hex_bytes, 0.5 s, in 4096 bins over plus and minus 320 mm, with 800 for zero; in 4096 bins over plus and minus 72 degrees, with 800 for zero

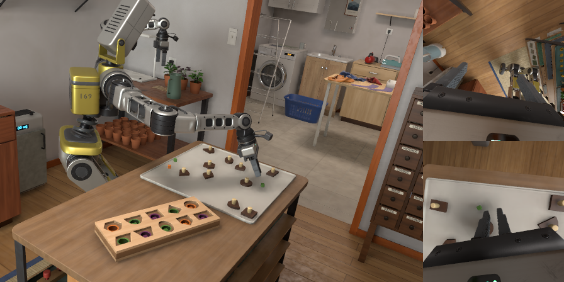R 255 604 1280, 45 89 -8, -18 0 -98, 17. L -237 401 2145, 0 100 0, 37 0 -93, 110. Base. Camera 690, 5 36 93, 99 -13 0

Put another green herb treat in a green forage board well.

85A7008D28A68156D0D8F800800800800800800000800800800
